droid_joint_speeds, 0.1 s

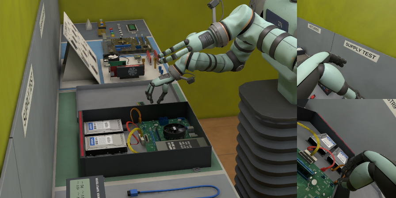R joints 8 32 -23 121 26 -83 62, 444 -212 122, 24 0 -97, 97 0 24, 13, tips 12 26 104, 18 52 105, 3 52 105. L joints 43 86 -17 134 69 -91 166, 483 295 488, 76 -46 -46, -54 -84 -4, 81, tips 13 10 103, 18 -89 104, 3 -89 105. Torso joints 358. Base. Camera 705 1477 898, -13 -90 -41, -99 15 -2

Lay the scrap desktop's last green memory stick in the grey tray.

[0.40, -0.61, -0.41, -0.31, -0.14, -0.62, 0.39, 0.83, 0.000, 0.000, 0.000, 0.000, 0.000, 0.000, 0.000, 0.000, 0.000, 0.02, 0.00, 0.00, 0.00, 0.02, -0.01, 0.00, 0.00, 0.000, 0.000, 0.000, 0.000, 0.000, 0.000, 0.000, 0.000, 0.000, -0.004, 0.000, 0.000, 0.00]
